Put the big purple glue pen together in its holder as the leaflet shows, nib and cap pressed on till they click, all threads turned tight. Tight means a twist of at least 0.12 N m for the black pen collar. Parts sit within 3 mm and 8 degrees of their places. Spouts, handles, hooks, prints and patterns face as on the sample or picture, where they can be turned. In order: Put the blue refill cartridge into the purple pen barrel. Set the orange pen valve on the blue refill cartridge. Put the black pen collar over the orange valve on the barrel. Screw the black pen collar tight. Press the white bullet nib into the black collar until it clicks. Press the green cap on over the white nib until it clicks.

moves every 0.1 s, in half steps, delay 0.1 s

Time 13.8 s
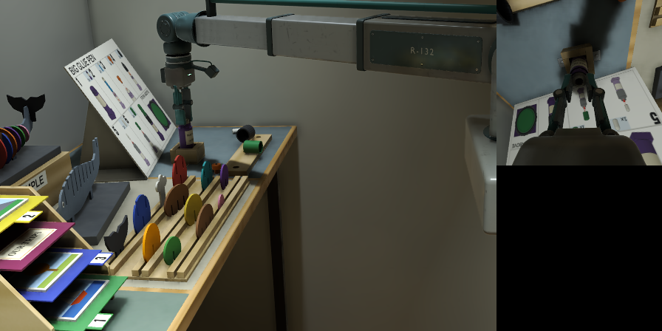C518 R452606676499600500463499407023e471549660

R500502500500500500515
hold
hold
hold
hold
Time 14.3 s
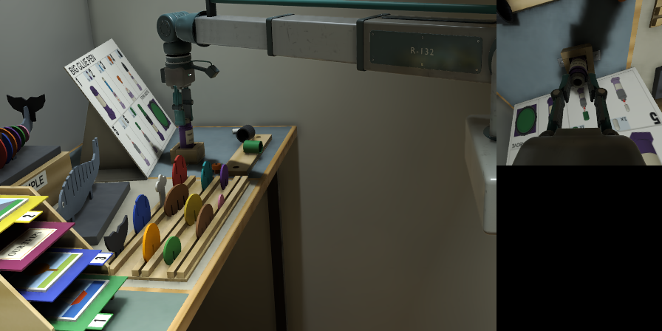C518 R452606676499600500463499407035e471549659

hold
R501482498
R503454497
R518448473500496500500
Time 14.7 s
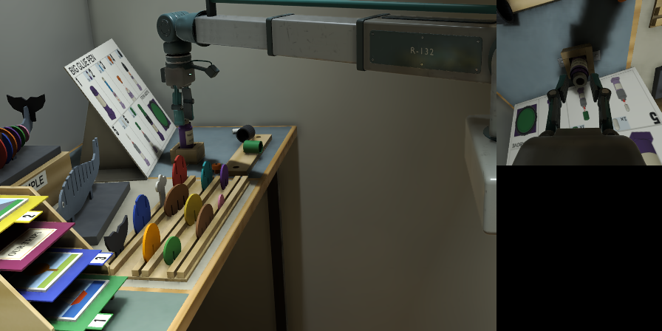C518 R452605676499600500463499407038e471549659

R544470434500490500500
R567508398501484498500
R578540382501482498500
R578562383501480498500
